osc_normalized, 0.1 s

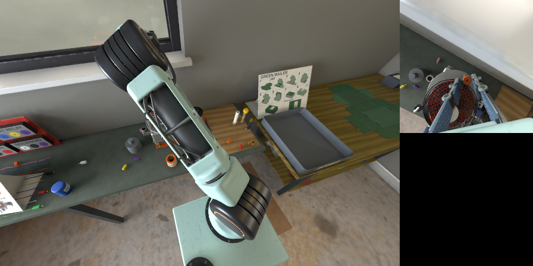R 677 112 1053, 22 3 -97, 67 -73 13, 31. Base. Camera -9 111 1539, 57 -20 -79, -33 -94 0

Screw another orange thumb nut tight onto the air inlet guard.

[-0.001, -0.003, 0.003, -0.070, -0.008, 0.302, 0.45, 0.000, 0.000, 0.000]
